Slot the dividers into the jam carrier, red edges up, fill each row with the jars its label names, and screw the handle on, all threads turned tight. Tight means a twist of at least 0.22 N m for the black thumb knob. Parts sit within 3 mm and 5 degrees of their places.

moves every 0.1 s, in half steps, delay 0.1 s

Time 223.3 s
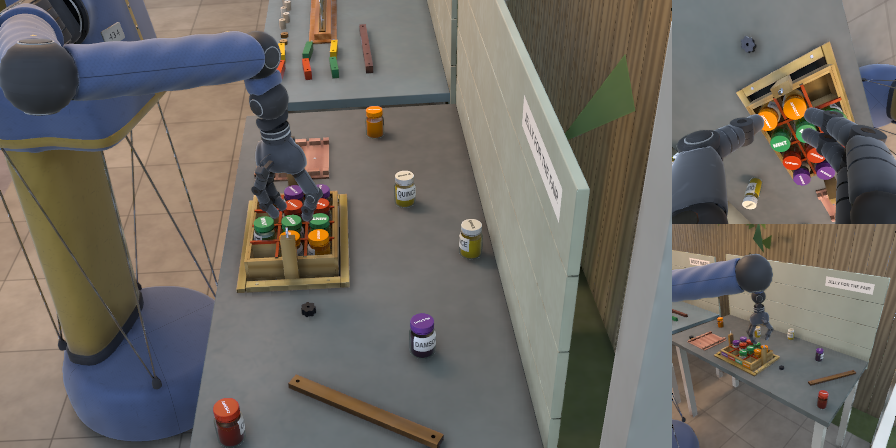C535 R464751621507600501414505551052t500462676i515536678m485536678e376637556

R565490427499500502500e522494510
R566502425498500504500e532496513
R566508425e535500514
R566510425
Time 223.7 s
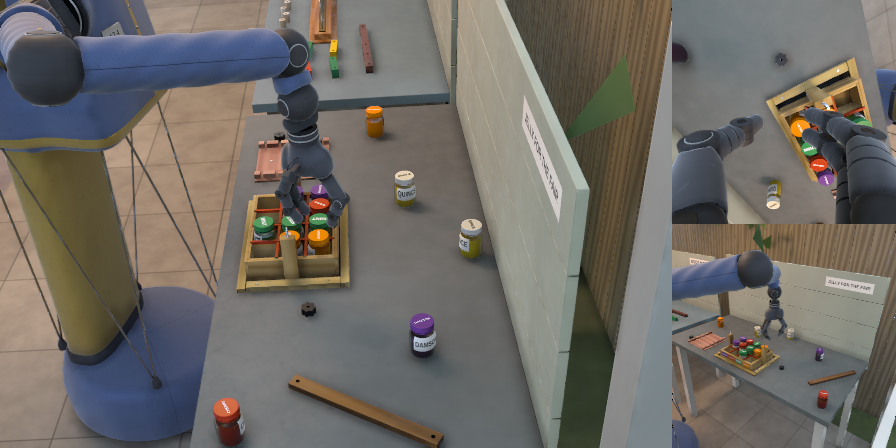C535 R479748605504600502414503551052t500462676i515536678m485536678e381635558

R566508425496500500500
R566508425
R568510426
R566510425497500501500e556504526
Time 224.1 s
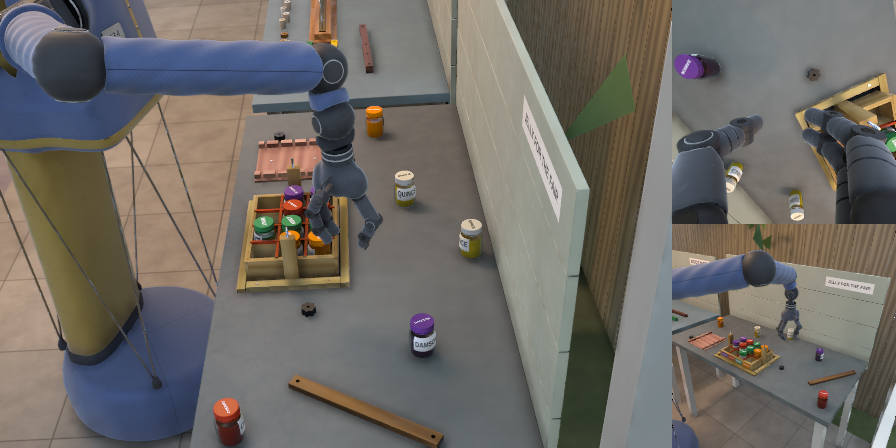C535 R494750588502600501414502551052t500462676i515536678m485536678e389636562

R568508426e564504532
R568510426e563508534
R567512423496500500500
R566514425
